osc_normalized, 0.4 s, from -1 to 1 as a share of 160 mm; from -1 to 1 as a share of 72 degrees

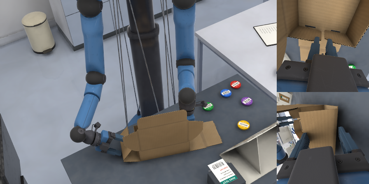R 497 -120 61, -6 82 -57, 23 -54 -81, 76. L 422 191 79, -1 -1 -100, -98 -19 1, 19. Base. Camera 1525 112 1412, -72 -8 -69, -1 99 -11

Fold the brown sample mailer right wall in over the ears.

[0.000, 0.027, -0.028, 0.110, 0.020, 0.020, -0.61, 0.000, 0.000, 0.000, 0.000, 0.000, 0.000, 0.53, 0.000, 0.000, 0.000]
